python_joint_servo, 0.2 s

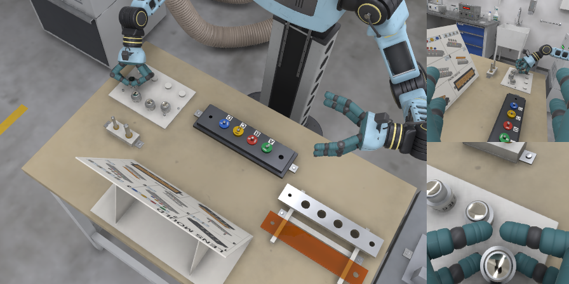R joints -19 37 8 111 58 -52 60, 466 -306 25, 61 36 -71, 50 -87 0, 5, tips 19 -12 106, 19 9 104, -19 21 109, -19 -21 109. L joints -3 36 36 111 -60 91 -137, 406 296 319, 35 -93 -13, -92 -36 14, 112, tips 19 66 131, 19 -66 131, -19 -66 131, -19 66 131. Torso joints 777. Base. Camera 992 407 1201, -39 -29 -87, -60 80 1
right.servo_j([-0.338, 0.647, 0.134, 1.945, 1.017, -0.900, 1.047])
right.gripper.move(0.005)
right.move_thumb(0.019, -0.012, 0.106)
right.move_index(0.019, 0.009, 0.104)
right.move_middle(-0.019, 0.021, 0.109)
right.move_ring(-0.019, -0.021, 0.109)
left.servo_j([-0.061, 0.634, 0.628, 1.941, -1.045, 1.581, -2.391])
left.gripper.move(0.112)
left.move_thumb(0.019, 0.066, 0.131)
left.move_index(0.019, -0.066, 0.131)
left.move_middle(-0.019, -0.066, 0.131)
left.move_ring(-0.019, 0.066, 0.131)
torso.move(0.777)
base.move(0.000, 0.000, 0.000)

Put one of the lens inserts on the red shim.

right.servo_j([-0.343, 0.648, 0.140, 2.026, 0.977, -0.941, 1.120])
right.gripper.move(0.004)
right.move_thumb(0.019, -0.011, 0.105)
right.move_middle(-0.019, 0.010, 0.103)
right.move_ring(-0.019, -0.010, 0.103)
left.servo_j([-0.061, 0.633, 0.629, 1.941, -1.044, 1.582, -2.392])
